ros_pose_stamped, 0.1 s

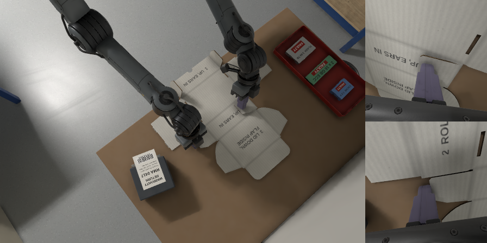R 648 -171 15, 25 0 -97, -1 100 -1, 0. L 646 57 25, 34 -22 -91, -1 97 -24, 0. Base. Camera 730 -296 939, -18 15 -97, 63 78 0
right_pose: {position: {x: 0.6485, y: -0.1706, z: 0.0152}, orientation: {x: -0.005, y: 0.992, z: -0.002, w: 0.128}}
right_gripper: {position: 0.0000}
left_pose: {position: {x: 0.6461, y: 0.0569, z: 0.0253}, orientation: {x: -0.027, y: 0.978, z: -0.119, w: 0.169}}
left_gripper: {position: 0.0000}
base: {forward: 0.0000, left: 0.0000, turn_left: 0.000}

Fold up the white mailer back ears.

right_pose: {position: {x: 0.6471, y: -0.1628, z: 0.0251}, orientation: {x: -0.006, y: 0.991, z: 0.010, w: 0.135}}
left_pose: {position: {x: 0.6432, y: 0.0580, z: 0.0173}, orientation: {x: -0.027, y: 0.978, z: -0.120, w: 0.166}}
left_gripper: {position: 0.0004}
base: {forward: 0.0001, left: -0.0001, turn_left: 0.000}
